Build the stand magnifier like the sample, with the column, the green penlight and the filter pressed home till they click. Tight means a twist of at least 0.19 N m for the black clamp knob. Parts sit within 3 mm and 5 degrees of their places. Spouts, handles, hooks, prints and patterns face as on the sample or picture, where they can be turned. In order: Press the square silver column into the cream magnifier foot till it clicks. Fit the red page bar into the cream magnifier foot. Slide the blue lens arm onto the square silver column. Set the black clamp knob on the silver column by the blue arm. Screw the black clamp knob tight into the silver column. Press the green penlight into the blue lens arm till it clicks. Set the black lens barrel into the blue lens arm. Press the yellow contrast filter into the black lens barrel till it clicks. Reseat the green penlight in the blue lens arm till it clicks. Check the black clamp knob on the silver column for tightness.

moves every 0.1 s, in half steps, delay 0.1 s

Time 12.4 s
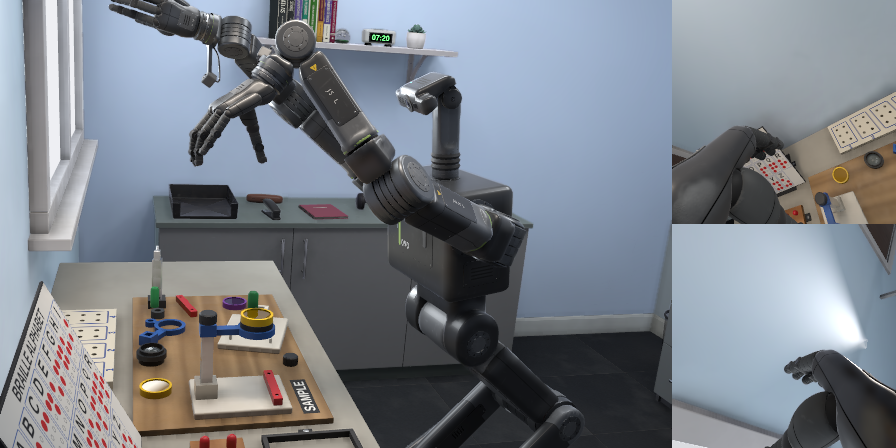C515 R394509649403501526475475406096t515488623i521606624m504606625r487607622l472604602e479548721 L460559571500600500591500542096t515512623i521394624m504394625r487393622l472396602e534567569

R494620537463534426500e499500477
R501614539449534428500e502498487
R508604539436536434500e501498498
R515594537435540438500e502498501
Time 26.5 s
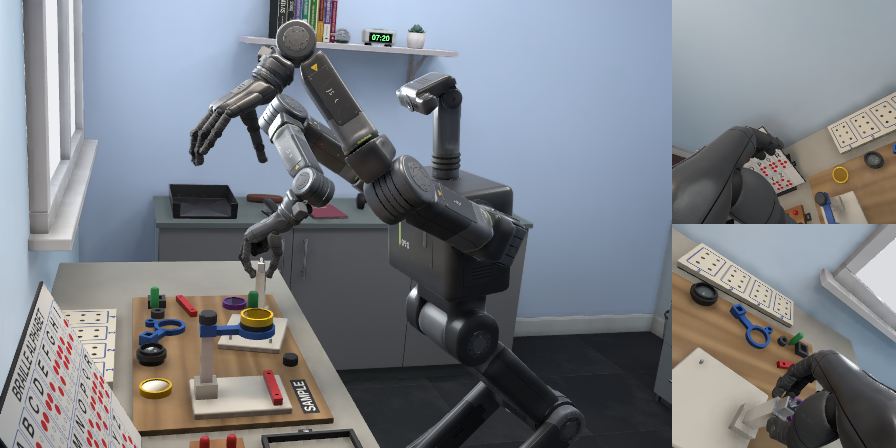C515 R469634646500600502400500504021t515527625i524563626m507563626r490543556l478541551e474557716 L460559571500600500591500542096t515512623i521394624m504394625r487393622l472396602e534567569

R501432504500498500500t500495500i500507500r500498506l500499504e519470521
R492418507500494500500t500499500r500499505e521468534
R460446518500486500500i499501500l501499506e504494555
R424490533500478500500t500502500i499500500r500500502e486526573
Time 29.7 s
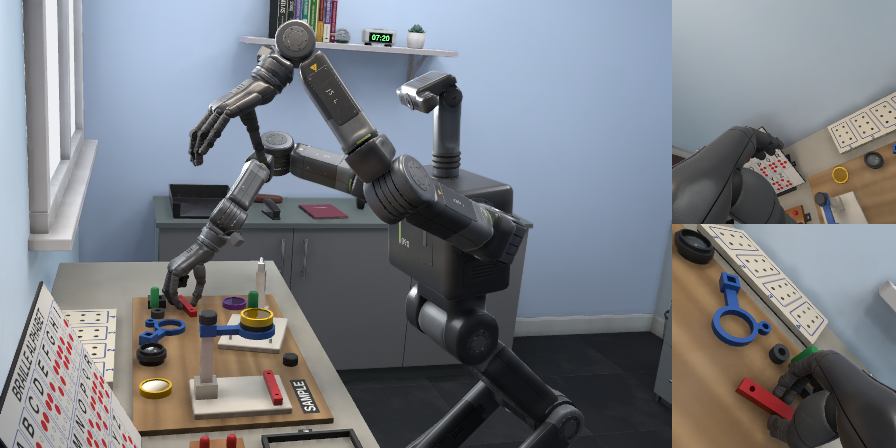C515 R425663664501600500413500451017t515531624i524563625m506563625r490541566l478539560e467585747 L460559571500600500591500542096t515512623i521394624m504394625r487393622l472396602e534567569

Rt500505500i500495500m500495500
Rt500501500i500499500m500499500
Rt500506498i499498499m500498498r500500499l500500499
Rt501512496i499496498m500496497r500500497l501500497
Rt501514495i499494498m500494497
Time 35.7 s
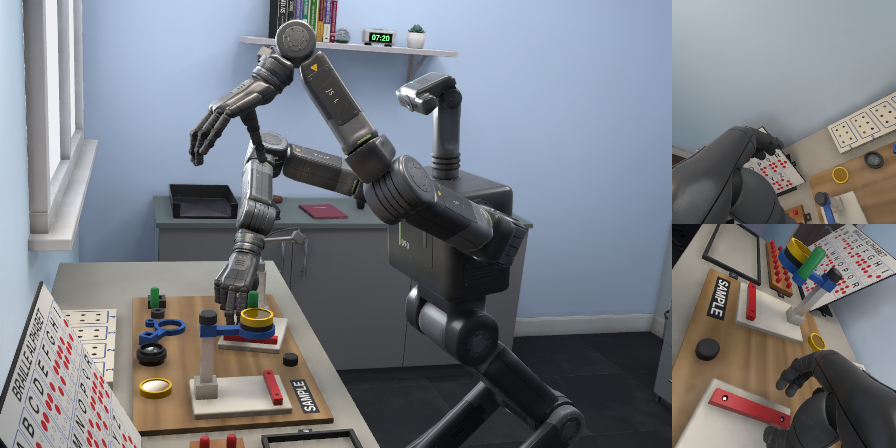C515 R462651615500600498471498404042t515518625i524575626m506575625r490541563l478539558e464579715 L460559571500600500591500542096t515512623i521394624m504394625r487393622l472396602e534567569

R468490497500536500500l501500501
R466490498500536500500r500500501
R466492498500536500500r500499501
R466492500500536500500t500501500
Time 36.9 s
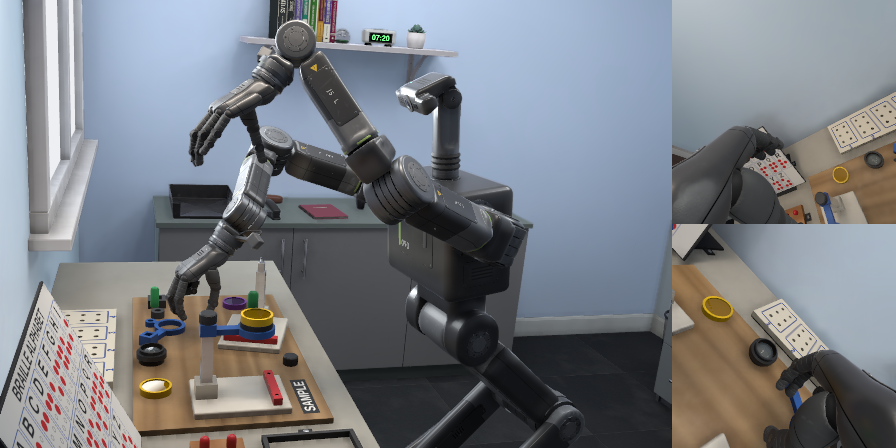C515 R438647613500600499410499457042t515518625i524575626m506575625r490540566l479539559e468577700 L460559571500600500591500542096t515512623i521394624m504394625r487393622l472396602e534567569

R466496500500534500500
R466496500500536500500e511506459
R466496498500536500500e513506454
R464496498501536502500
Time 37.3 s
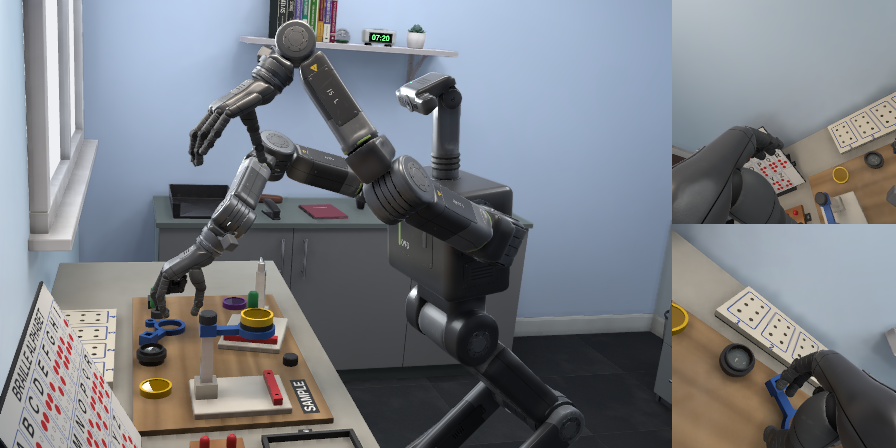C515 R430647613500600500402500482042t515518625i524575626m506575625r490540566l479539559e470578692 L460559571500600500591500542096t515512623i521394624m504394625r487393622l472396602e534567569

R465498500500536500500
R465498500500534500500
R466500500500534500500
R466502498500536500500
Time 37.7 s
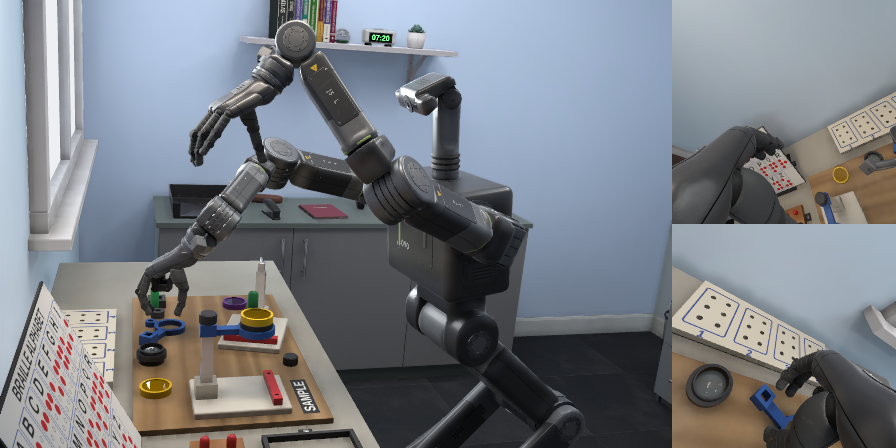C515 R422647612500600500400500509042t515518625i524575626m506575625r490540566l479539559e473583683 L460559571500600500591500542096t515512623i521394624m504394625r487393622l472396602e534567569

R473510500500532500500e519552451
R484522501501524502500e515556466
R493524504501516502500
hold
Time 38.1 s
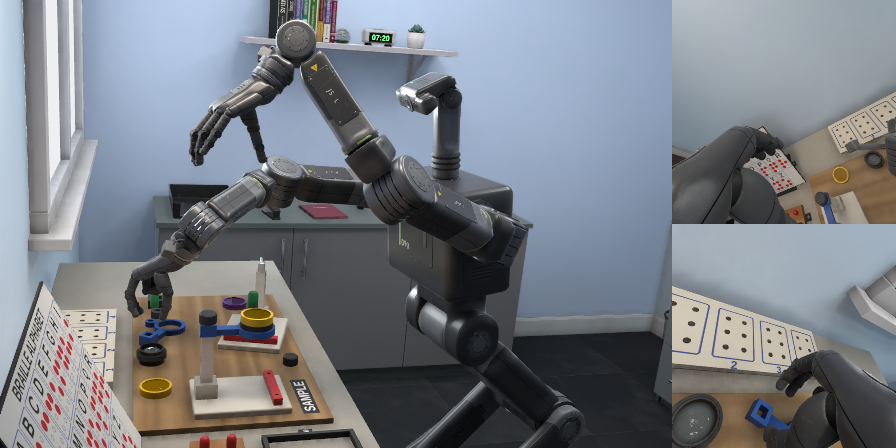C515 R417651611500600500405500530042t515518625i524575626m506575625r490540566l479539559e476592675 L460559571500600500591500542096t515512623i521394624m504394625r487393622l472396602e534567569

hold
R501496504
hold
hold
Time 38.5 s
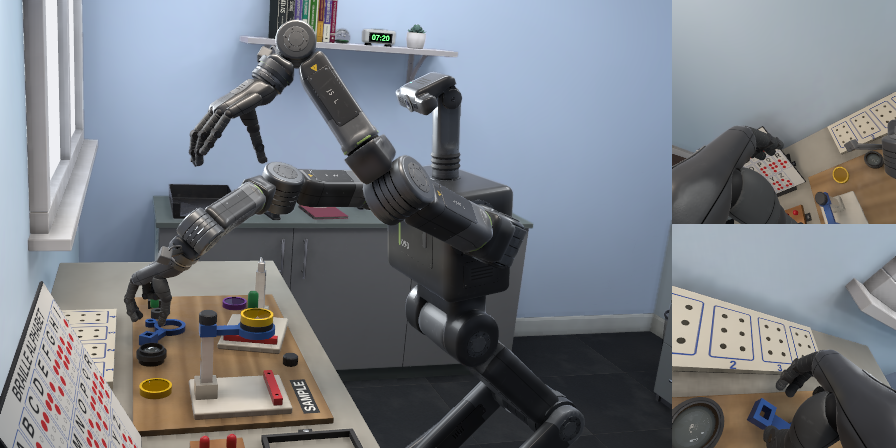C515 R417651611500600500405500532042t515518625i524575626m506575625r490540566l479539559e476593675 L460559571500600500591500542096t515512623i521394624m504394625r487393622l472396602e534567569

hold
R499498504
hold
R501498504
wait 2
R503510503t500501500i500499500m500499500
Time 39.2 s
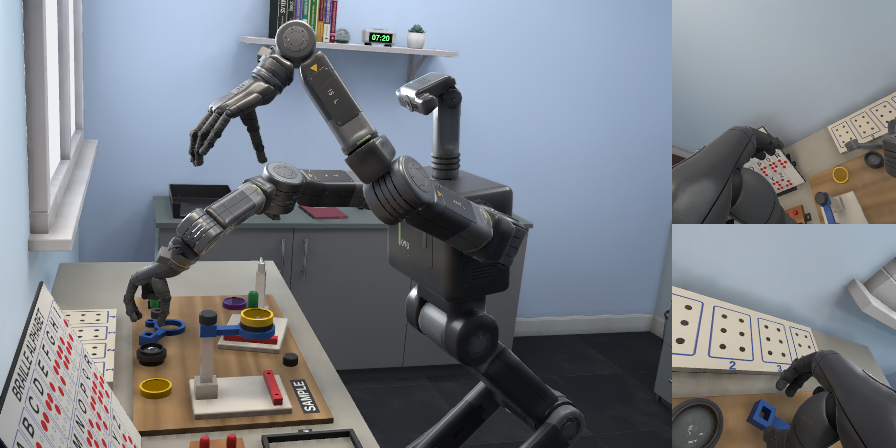C515 R416652612500600500405500532042t515518625i524575626m506575625r490540566l479539559e476593675 L460559571500600500591500542096t515512623i521394624m504394625r487393622l472396602e534567569

R503522503e499528502
R501532504e498540501
R501538504e501538498
R501532504e501532498
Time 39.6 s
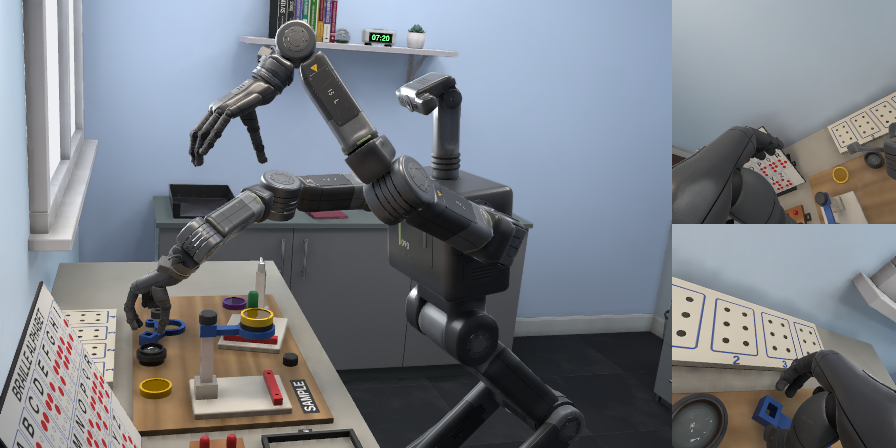C515 R416658612500600500405500532040t515519625i524574626m506574625r490540566l479539559e475599675 L460559571500600500591500542096t515512623i521394624m504394625r487393622l472396602e534567569

R503522503e501524498
R503510503
hold
hold
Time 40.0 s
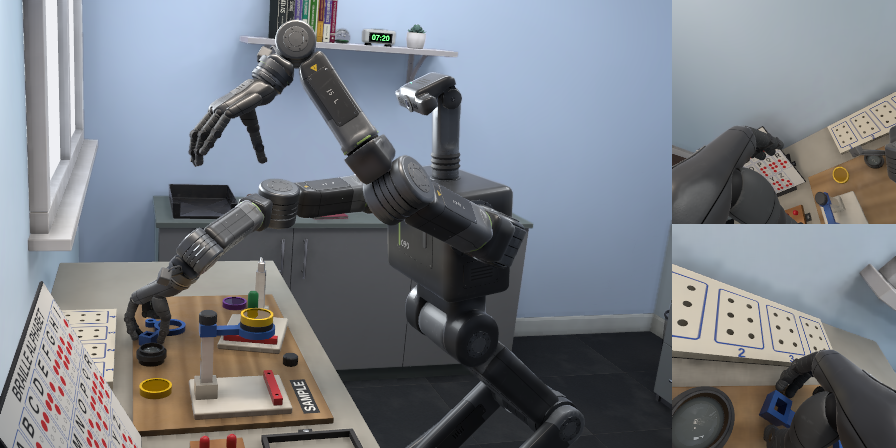C515 R417662612500600500405500532040t515519625i524574626m506574625r490540566l479539559e475602675 L460559571500600500591500542096t515512623i521394624m504394625r487393622l472396602e534567569

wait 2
R501498502t500505500i500495500m500495500
R501500504
Rt500505500i500494500m500495500
Rt500505500i500494500m500495500
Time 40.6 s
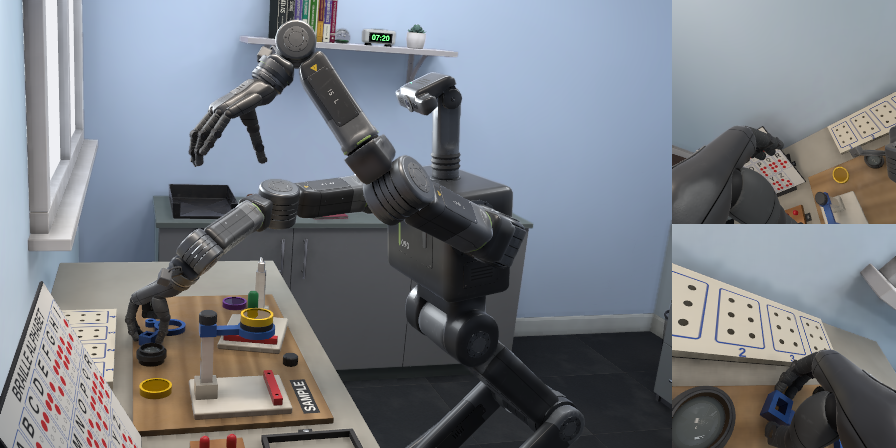C515 R417662612500600500405500532030t515524625i524569626m506569625r490540566l479539559e475602675 L460559571500600500591500542096t515512623i521394624m504394625r487393622l472396602e534567569

Rt500505500i500494500m500495500
Rt500505500i500494500m500495500
Rt500504499i500498499m500499499
Rt500511497i499495498m500497498r500501498l500500499
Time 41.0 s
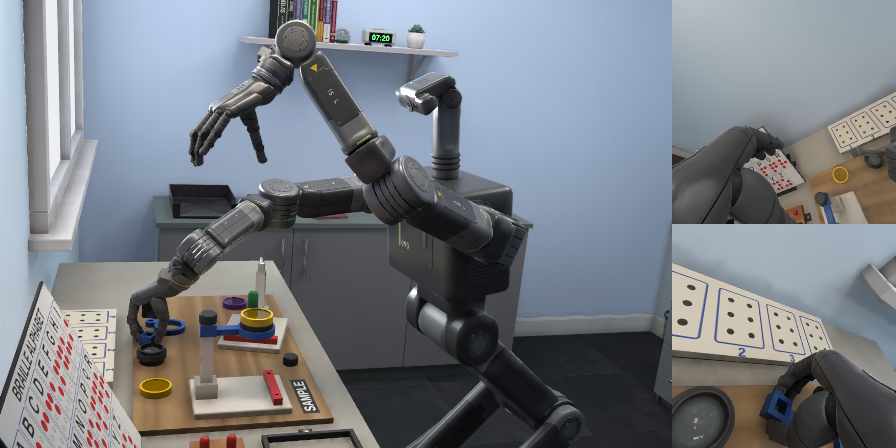C515 R417662612500600500405500532025t515526625i524565626m506566625r490540566l479539559e475602675 L460559571500600500591500542096t515512623i521394624m504394625r487393622l472396602e534567569

Rt501517495i499493497m500494497r500500497l500500497
R501496502t502518495i499491498m499492498r500500497
R503484503500494500500i499490497m499492497r500500497l501500497e495506510
R505472503500484500500r500500497e485504525
R506468507500474500500m500492497r500500497l501501498e476500539
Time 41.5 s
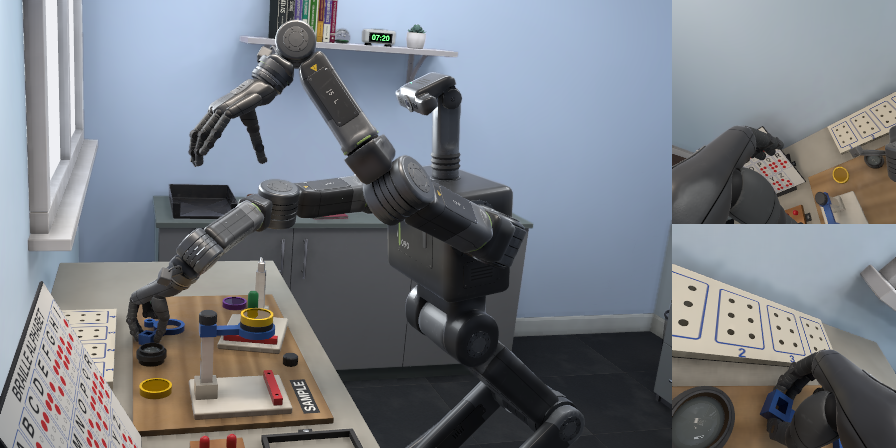C515 R417660612500600500404500528023t515527624i524565625m506566625r490540562l479539556e474602678 L460559571500600500591500542096t515512623i521394624m504394625r487393622l472396602e534567569

R509468510500468500500r500500497l500500498
R512468511498464501500
R514470512499462498500i498491498r500501497l500500498
R516472512499462498500
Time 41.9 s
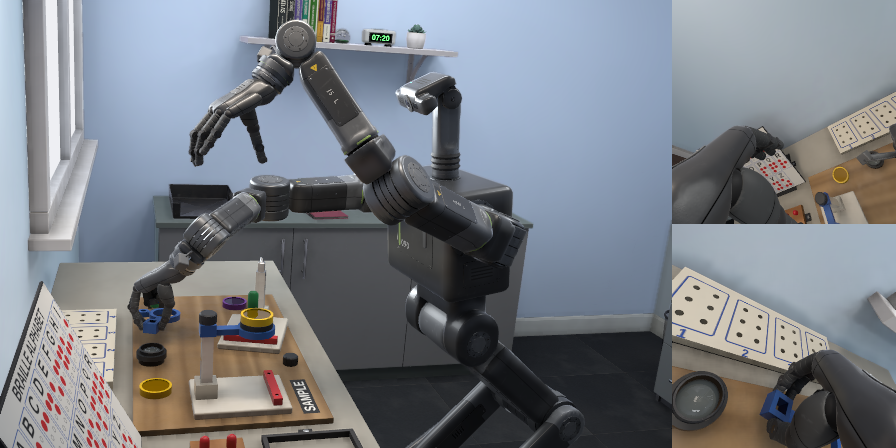C515 R419654613500600500400500504023t515527624i524565625m506566625r490540559l479540553e468600690 L460559571500600500591500542096t515512623i521394624m504394625r487393622l472396602e534567569

R519474513500462500500
R521474513500462500500r500501499l500501499
R521474513500462500500
R521476515500464500500e490488545
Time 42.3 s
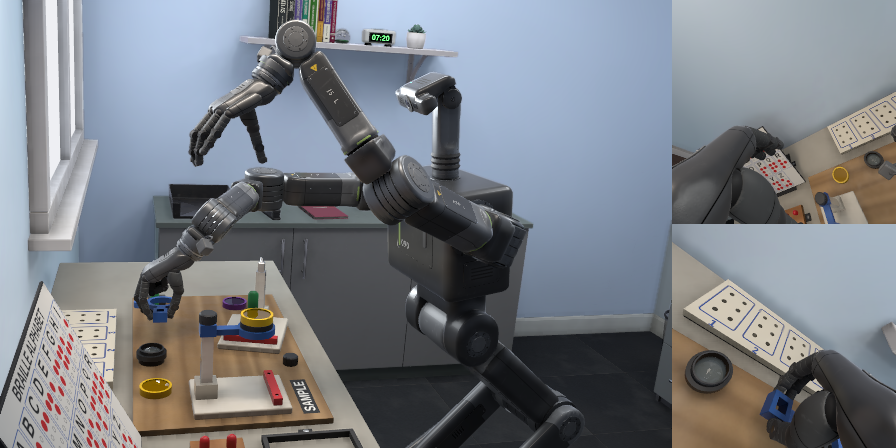C515 R422649616500600500403500475023t515527624i524565626m506566625r490541557l478541552e464598701 L460559571500600500591500542096t515512623i521394624m504394625r487393622l472396602e534567569

R521478515499464498500r499501499l500501499e492488542
R521478515499464498500
R521478515500462500500
R521478515500462500500
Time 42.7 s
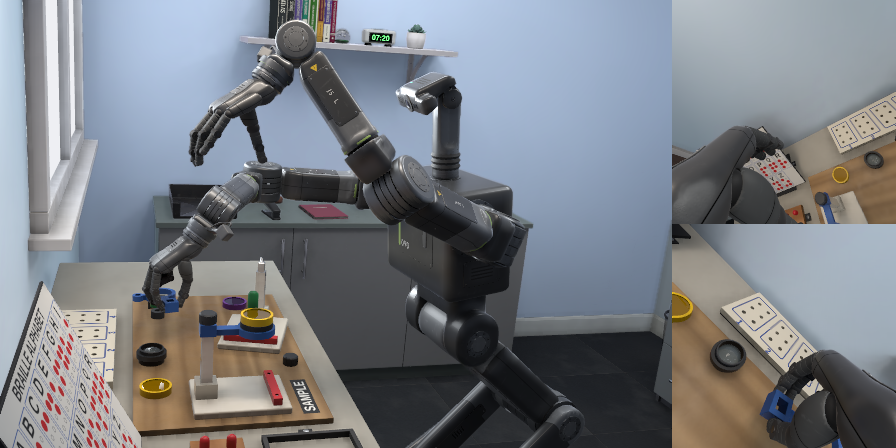C515 R427644618500600500414500449023t515527624i524565626m506566625r490542556l478542551e462596711 L460559571500600500591500542096t515512623i521394624m504394625r487393622l472396602e534567569

R524478516500462500500
R524478516500464500500
R523480514500464500500
R523480514499462498500
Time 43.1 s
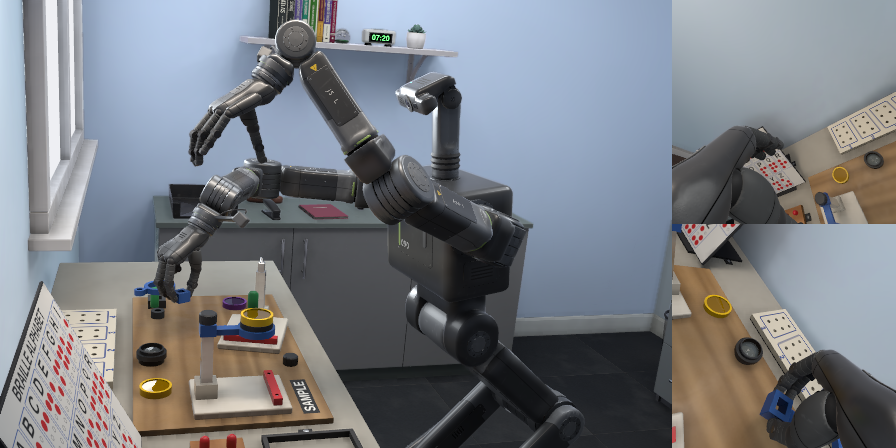C515 R432640622500600500432500427023t515527624i524565626m506566625r490542556l478542551e462596718 L460559571500600500591500542096t515512623i521394624m504394625r487393622l472396602e534567569

R524482516499462498500
R523480514500462500500e501496523
R523482514500464500500
R524480516500464500500
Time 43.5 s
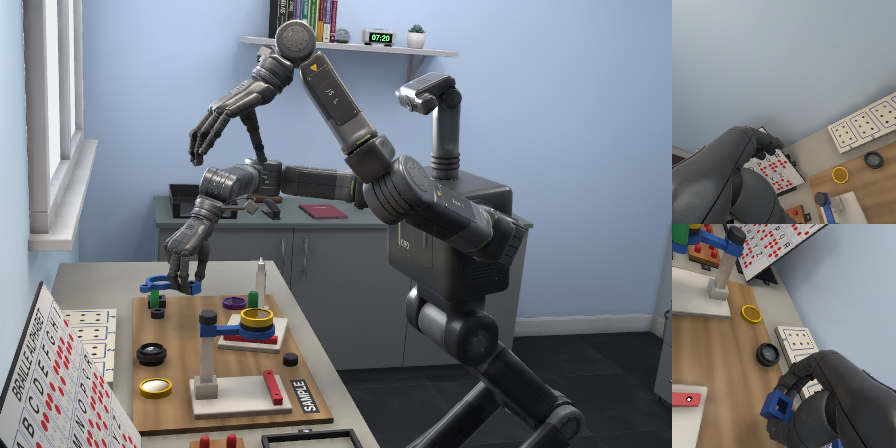C515 R436636625500600500455500411023t515527624i524565626m506566625r490542556l478542551e462596724 L460559571500600500591500542096t515512623i521394624m504394625r487393622l472396602e534567569

R524480516500462500500
R523480514500462500500
R523482514500464500500
R525482515502462499500
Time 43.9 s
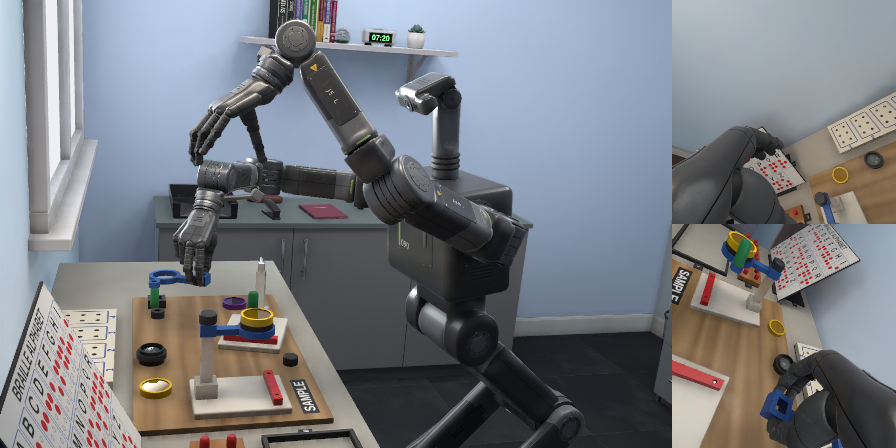C515 R441632628500600500482500402023t515527624i524565626m506566625r490542556l478542551e462597727 L460559571500600500591500542096t515512623i521394624m504394625r487393622l472396602e534567569

R525482515500462500500
R523480514500462500500
R523480514500464500500
R525480513500464500500e500496494
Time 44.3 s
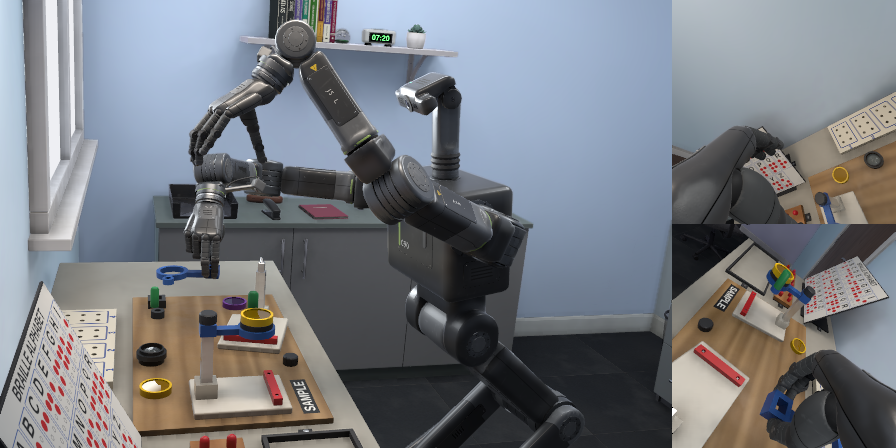C515 R446629631500600500511500401023t515527624i524565626m506566625r490542556l478542551e462598727 L460559571500600500591500542096t515512623i521394624m504394625r487393622l472396602e534567569

R525482515502462499500e500494492
R524480516500462500500
R525482513500462500500
R523480514500464500500
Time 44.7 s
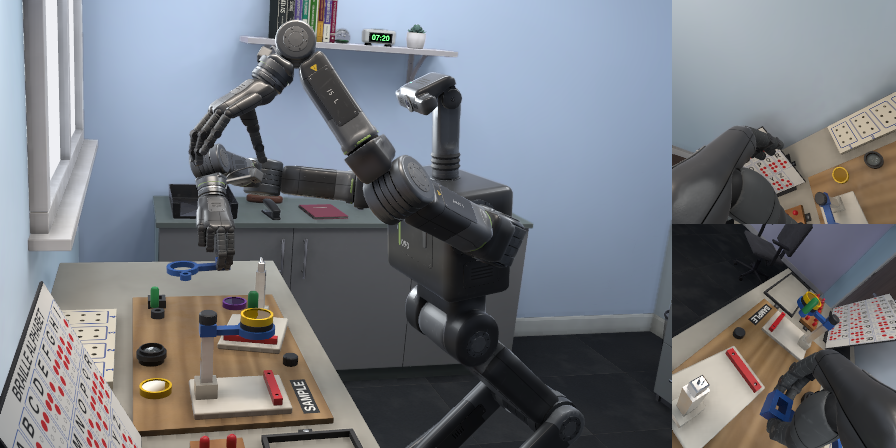C515 R451625634500600500538500408023t515527624i524565626m506565625r490542556l478542551e462598725 L460559571500600500591500542096t515512623i521394624m504394625r487393622l472396602e534567569

R525480515500462500500
R525482515502462499500
R525482515502462499500
R523482514500464500500
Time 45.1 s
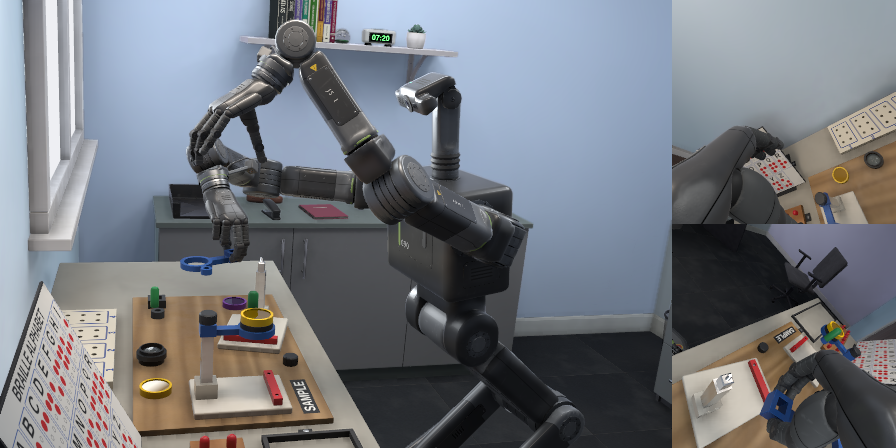C515 R456621637500600500563500422023t515527624i524565626m506566625r490542556l478542551e462597722 L460559571500600500591500542096t515512623i521394624m504394625r487393622l472396602e534567569

R523484514500464500500e500482487
R525484515500462500500e500478487
R528484517500462500500
R528484517500464500500
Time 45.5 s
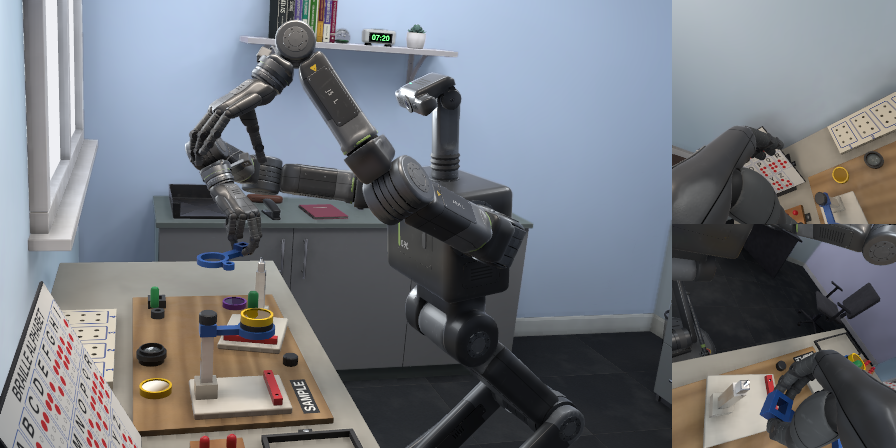C515 R461618640500600500582500443023t515527624i524565626m506565625r490542556l478542551e462594719 L460559571500600500591500542096t515512623i521394624m504394625r487393622l472396602e534567569

R526486517500464500500
R526488517500462500500
R528494517502462499500
R527502515502462499500
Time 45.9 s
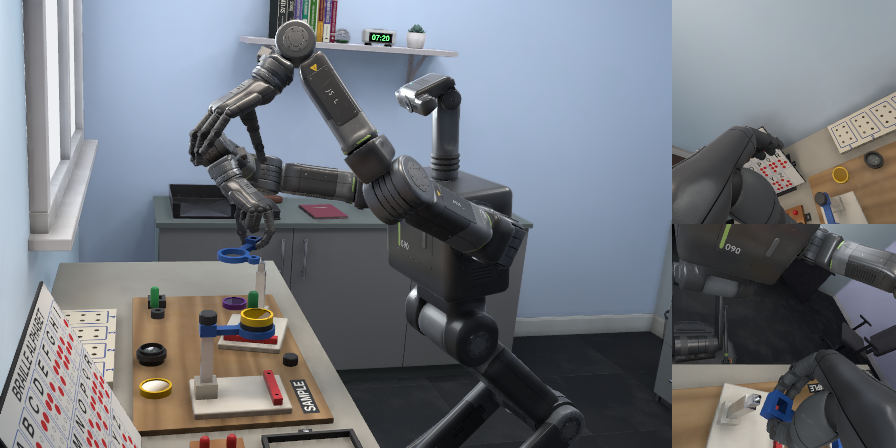C515 R466616644500600500595500469023t515527624i524565626m506566625r490542556l478542551e462594716 L460559571500600500591500542096t515512623i521394624m504394625r487393622l472396602e534567569

R525510513500464500500e502492491
R516518510500472500500e502486499
R506524507500480500500e501498496
R503518503500488500500
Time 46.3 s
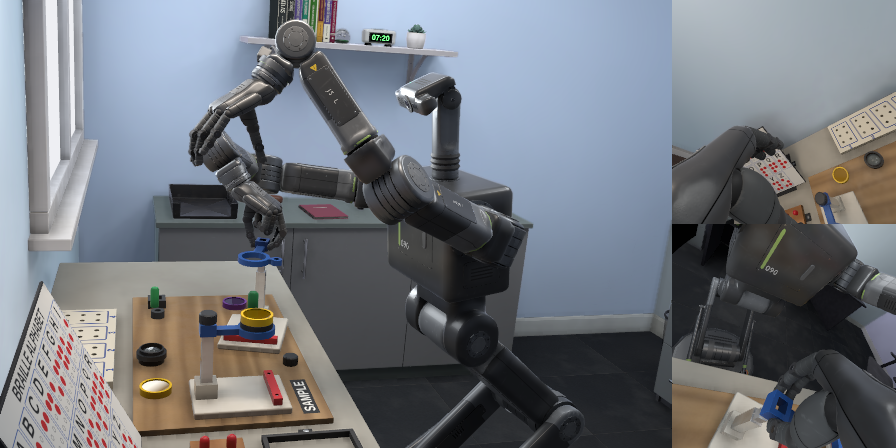C515 R470619646500600500600500492023t515527624i524565626m506566625r490542556l478542551e462593715 L460559571500600500591500542096t515512623i521394624m504394625r487393622l472396602e534567569

hold
hold
hold
hold
hold
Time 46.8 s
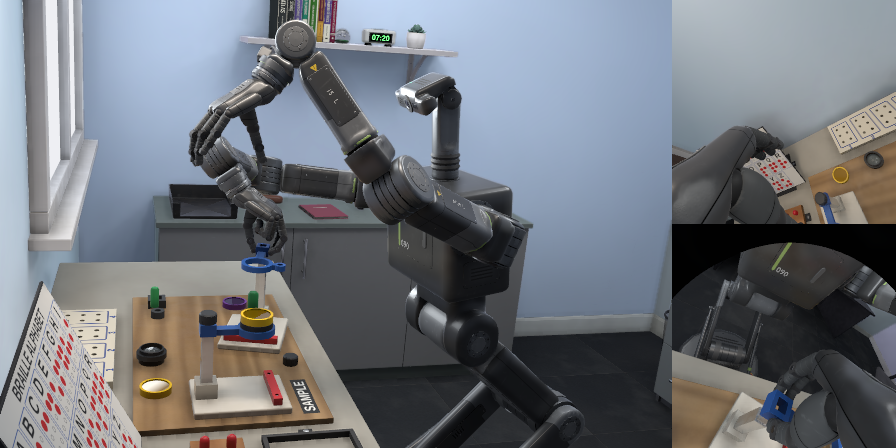C515 R470621646500600500600500496023t515527624i524565626m506566625r490542556l478542551e462594715 L460559571500600500591500542096t515512623i521394624m504394625r487393622l472396602e534567569

R502498499
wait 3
R502500501
R502504499498500501500
R501506498496500499500
R500506500496500499500
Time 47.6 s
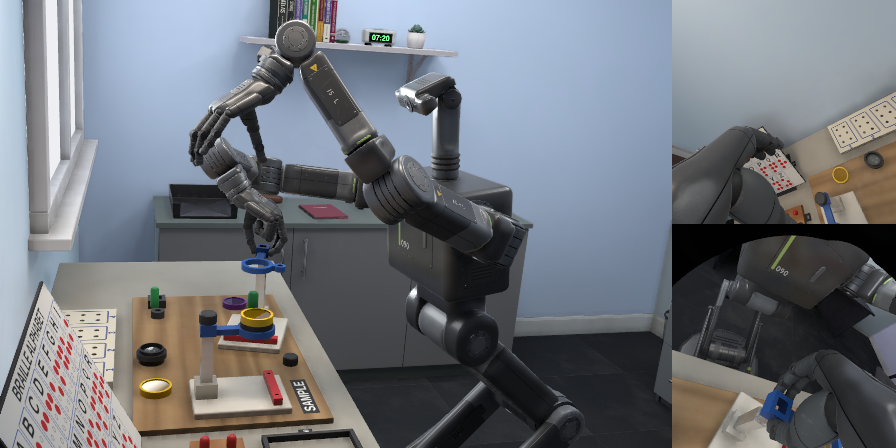C515 R470622646500600499600500495023t515527624i524565626m506566625r490542556l478542551e462595715 L460559571500600500591500542096t515512623i521394624m504394625r487393622l472396602e534567569

R500508500496500499500
R502508499
R502506499498500499500
R502506499
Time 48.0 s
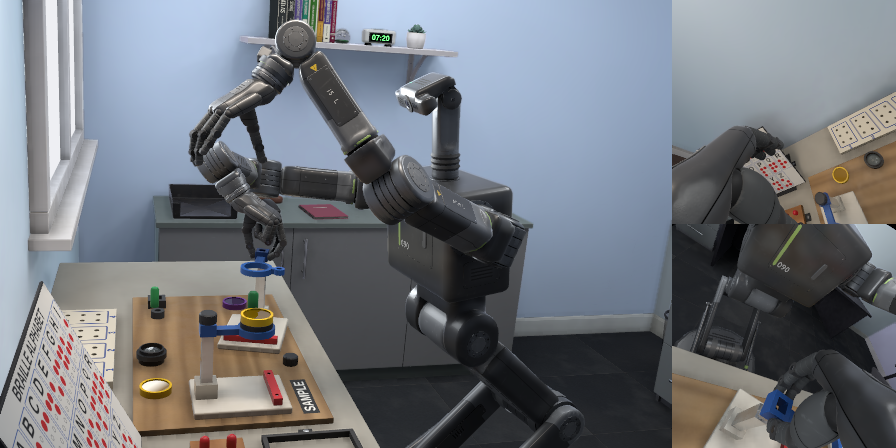C515 R470624645501600497600499495023t515527624i524565626m506566625r490542556l478542551e462596715 L460559571500600500591500542096t515512623i521394624m504394625r487393622l472396602e534567569

R500506500
R502508501
R502510501
R502510501
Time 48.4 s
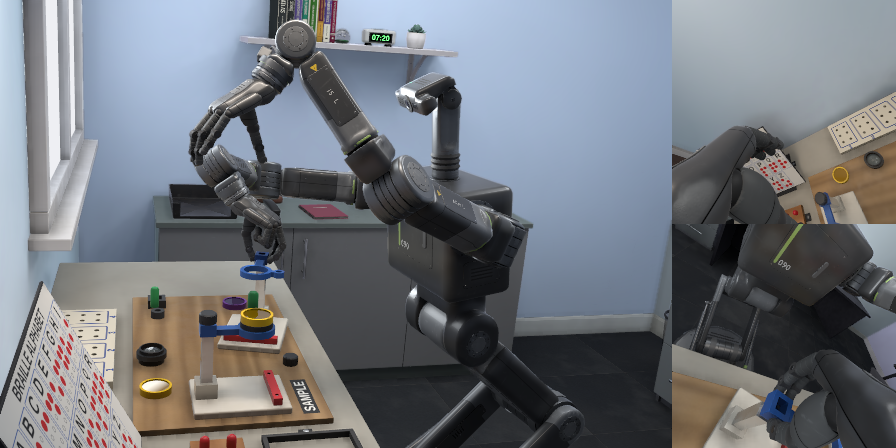C515 R470626645501600496600498495023t515527624i524565626m506565625r490542556l478542551e462598715 L460559571500600500591500542096t515512623i521394624m504394625r487393622l472396602e534567569

R502508501
R502508501500498500500
R501510502
R502510501
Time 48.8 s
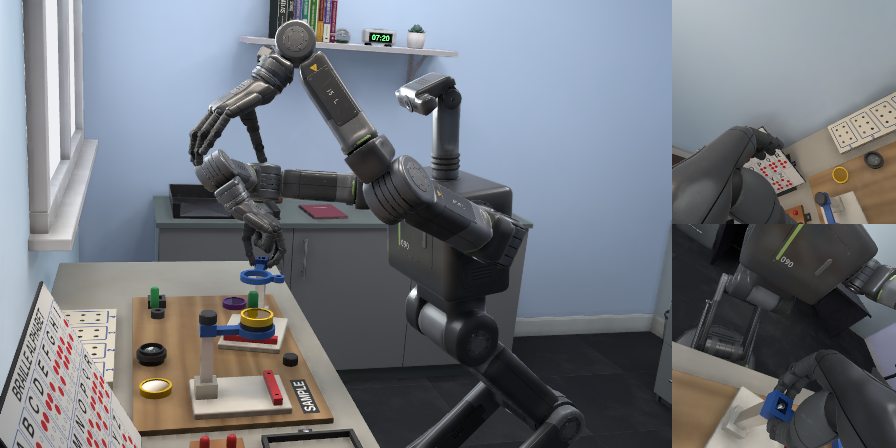C515 R470628645501600497600498496023t515527624i524565626m506565625r490542556l478542551e462599716 L460559571500600500591500542096t515512623i521394624m504394625r487393622l472396602e534567569

R502506501
hold
hold
R501500502t502513497i499493498m499494498r500501500
Rt501504499i500498499m500498499
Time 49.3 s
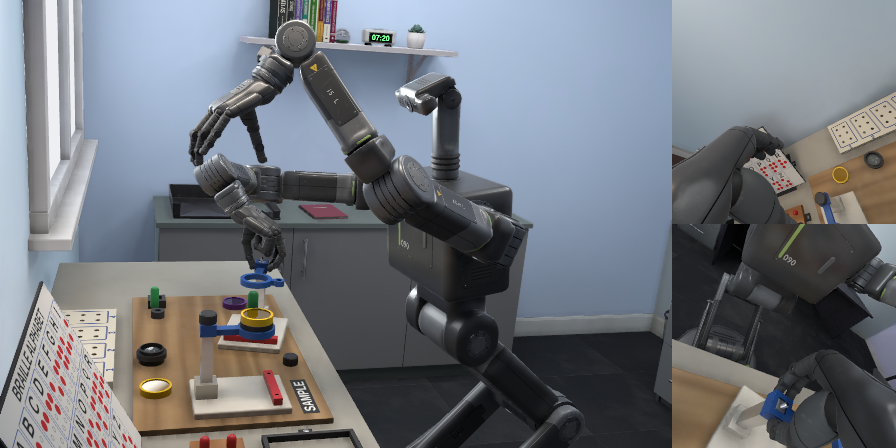C515 R470630645501600497600498496024t515527624i524565626m506566625r490543556l478542551e462600716 L460559571500600500591500542096t515512623i521394624m504394625r487393622l472396602e534567569

Rt500499500i500501500m500501500r500499500
R502498501t500499500i500501500r500499500
R502496501t500498500i500502500m500502500
R502490501t500498500i500502500m500502500
R502476501t500495500i500506500m500505500r500500501l500499501
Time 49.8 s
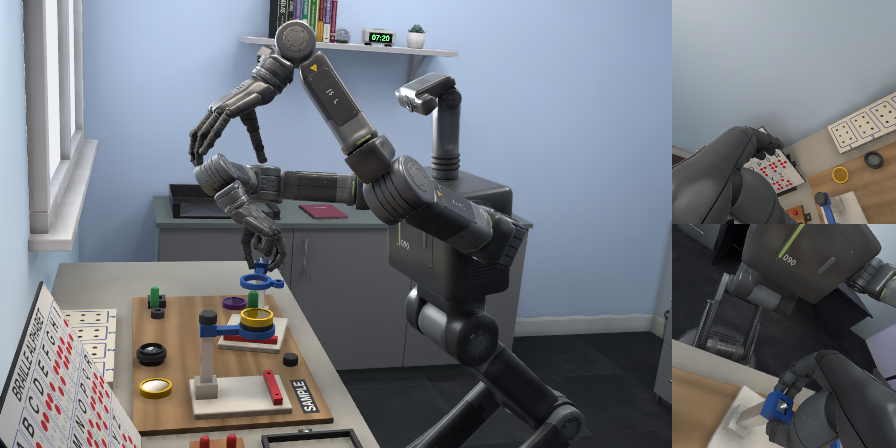C515 R470629645501600497600498496029t515524625i524568626m506568625r490542556l478542551e462600716 L460559571500600500591500542096t515512623i521394624m504394625r487393622l472396602e534567569

R502462499t500492500i500509500m500508500r500498503l501497503e502476493
R505452494500510500500t500494500r500499506l500499504e502470499
R509450487501522502500r500499504l501499503
R513462475501530502500i500501500l501500505
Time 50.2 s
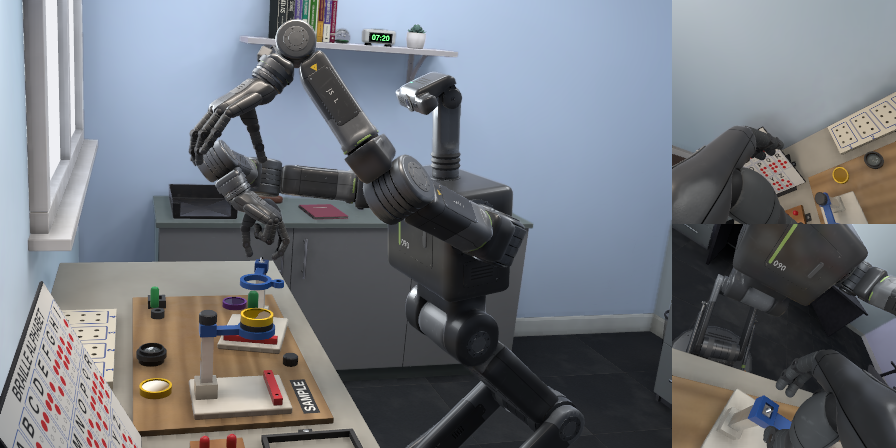C515 R471620644501600497599499488044t515518625i524577626m506576625r490540561l478540554e462594715 L460559571500600500591500542096t515512623i521394624m504394625r487393622l472396602e534567569

R518476463500534500500r500500502
R523490458500536500500l500500504
R524498455500536500500r500500502l500500502
R522502456500534500500r500500502
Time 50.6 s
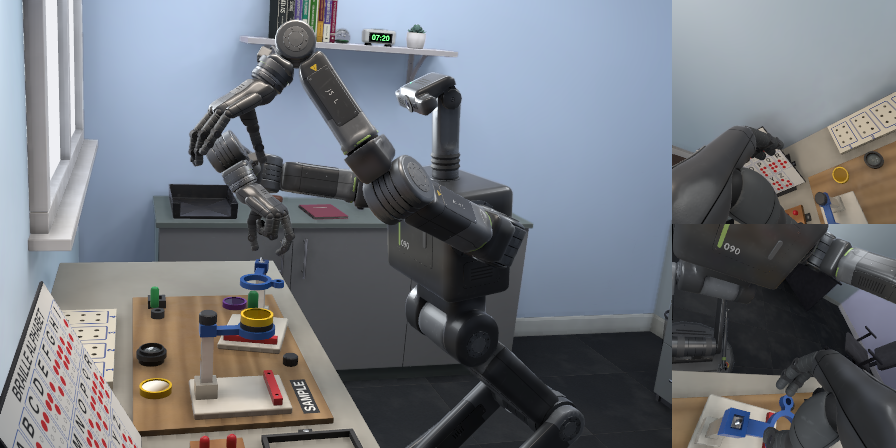C515 R475617635500600497593499462044t515517625i524577626m506576625r490540563l478539559e462592714 L460559571500600500591500542096t515512623i521394624m504394625r487393622l472396602e534567569

R522504456500534500500r500500502e502492493
R522506456500536500500r500500502
R523506458500536500500
R523510458500536500500
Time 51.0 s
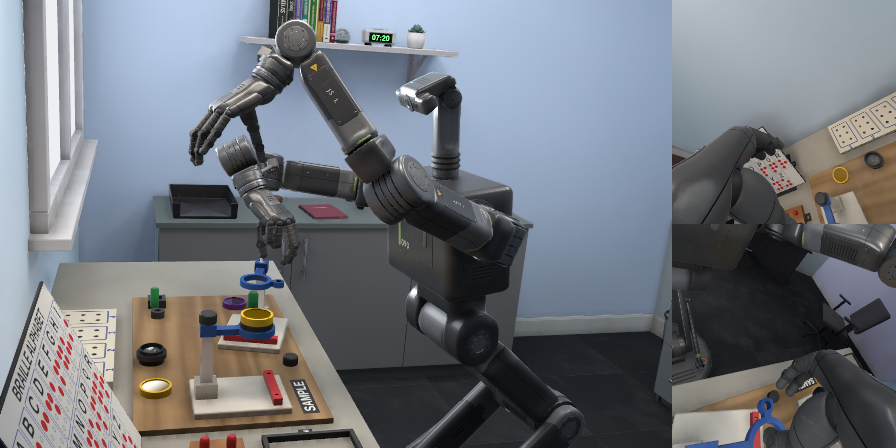C515 R479619625499600499579500439044t515517625i524577626m506576625r490540566l478539559e463591711 L460559571500600500591500542096t515512623i521394624m504394625r487393622l472396602e534567569

R523510458498536501500
R521514458498536501500
R521516458500536500500e503490489
R520520461500534500500e504488484
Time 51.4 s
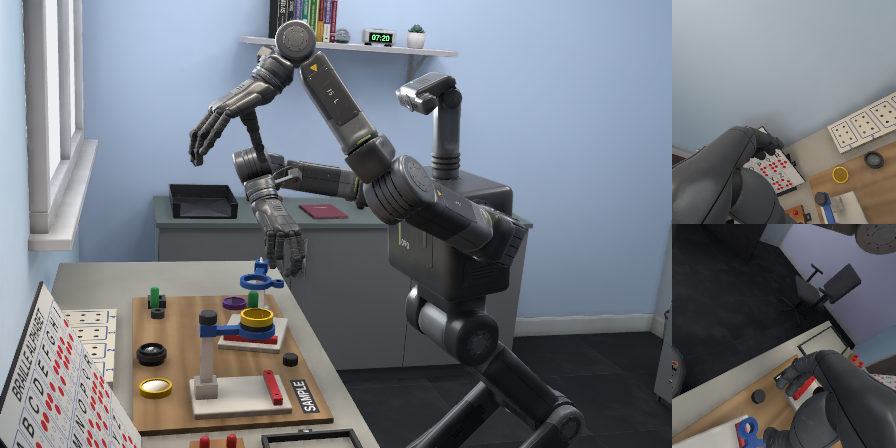C515 R484623615499600499560500420044t515517625i524577626m506576625r490540566l478539559e463589709 L460559571500600500591500542096t515512623i521394624m504394625r487393622l472396602e534567569

R520524463500534500500e504486486
R519528465500536500500
R517530468500536500500
R515536473500536500500
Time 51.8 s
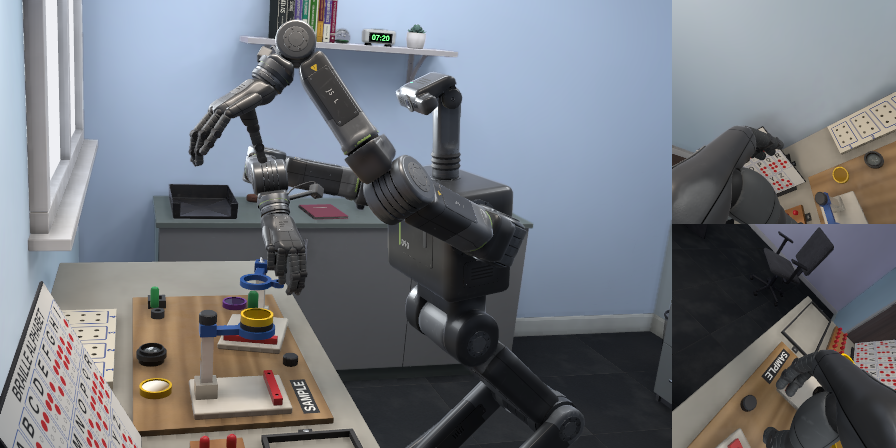C515 R488629607499600500537501407044t515517625i524577626m506576625r490540566l478539559e464586705 L460559571500600500591500542096t515512623i521394624m504394625r487393622l472396602e534567569

R512538478498536501500
R511540480498536499500
R509542483499536498500
R509546487500536500500e506492479
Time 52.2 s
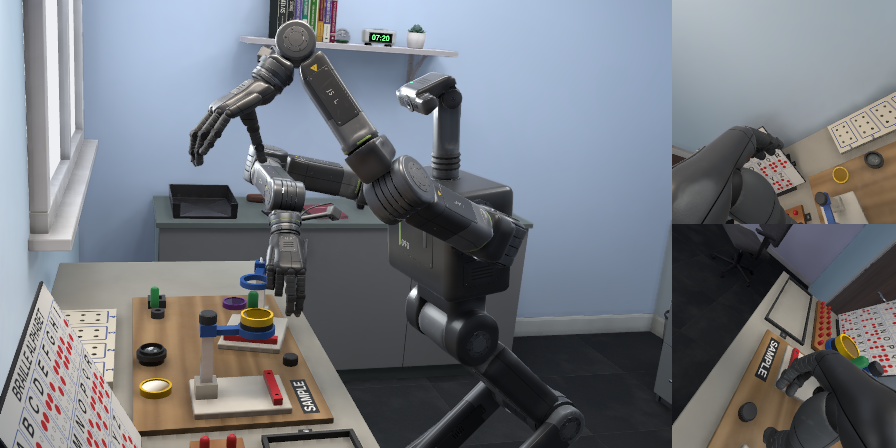C515 R490638602500600500510500401044t515517625i524577626m506576625r490540566l478539559e465585701 L460559571500600500591500542096t515512623i521394624m504394625r487393622l472396602e534567569

R508546491500536500500e506494479
R505546494500534500500e506504477
R505546496500534500500e504514478
R504544499499528498500e502520480
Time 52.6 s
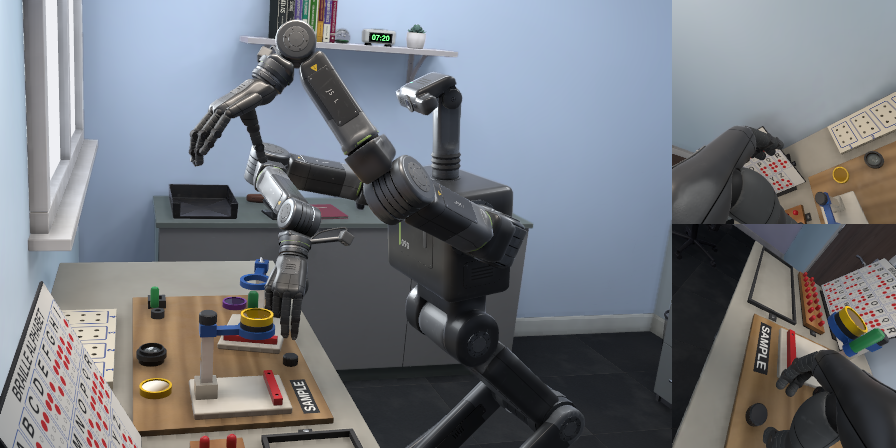C515 R491649600500600501484501401044t515517625i524577626m506576625r490540566l478539559e466585696 L460559571500600500591500542096t515512623i521394624m504394625r487393622l472396602e534567569

R502540501499520498500e502520485
R501522502498512501500
R501504502
R501498502500500500500
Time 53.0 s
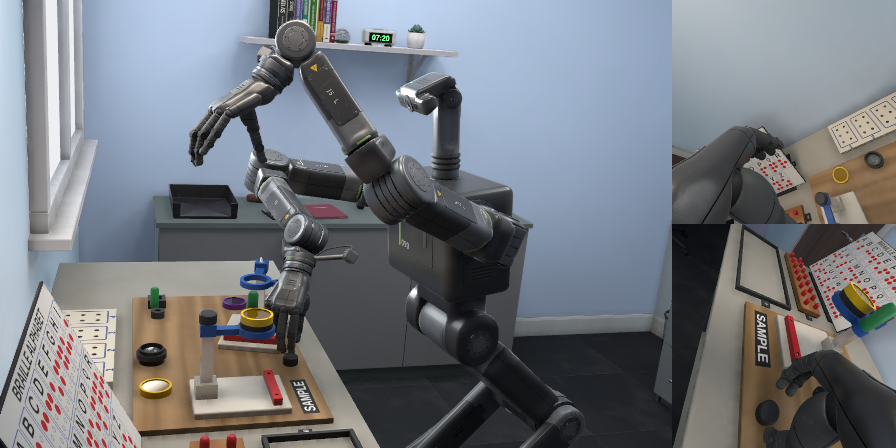C515 R491655600500600500474500403044t515517625i524577626m506576625r490540566l478539559e467588695 L460559571500600500591500542096t515512623i521394624m504394625r487393622l472396602e534567569

hold
hold
R501512502t500501500i500499500
R498526501m500499500
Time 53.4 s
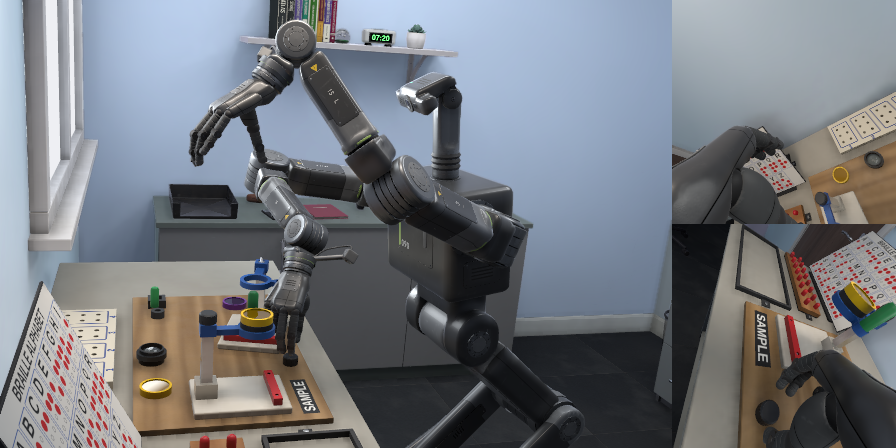C515 R491656600500600500475500403044t515517625i524576626m506576625r490540566l478539559e467589695 L460559571500600500591500542096t515512623i521394624m504394625r487393622l472396602e534567569

R500530500
R501526502
R501516504
hold
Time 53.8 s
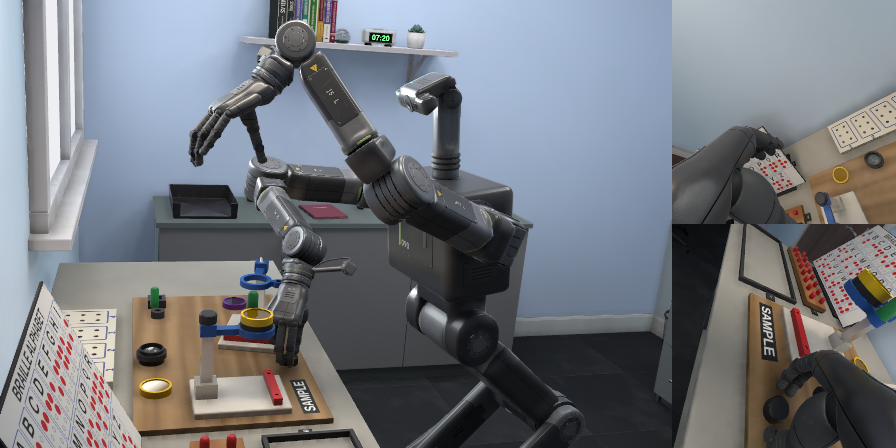C515 R491662600500600500475500403043t515518625i524576626m506575625r490540566l479539559e466593694 L460559571500600500591500542096t515512623i521394624m504394625r487393622l472396602e534567569

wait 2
R502498501t500505500i500494500m500495500
hold
R501500502t500505500i500494500m500495500
Rt500505500i500494500m500495500
